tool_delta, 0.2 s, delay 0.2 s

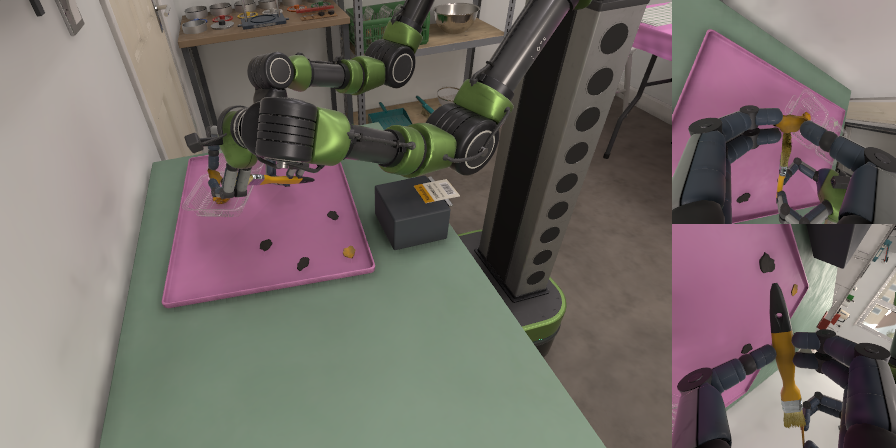R -124 482 713, 35 50 -79, 62 -76 -19, 15, tips 0 -16 129, 12 16 130, -12 16 130. L -235 398 609, -57 79 24, -35 -50 79, 17, tips 0 25 130, 12 -10 131, -12 -9 131. Base. Camera 1411, -5 64 77, 100 7 0

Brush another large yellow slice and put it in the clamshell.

R467484499500500489485t500512493i500490495m500490495 L500500499500500500485t500493497i500505497m500504497 B500500500
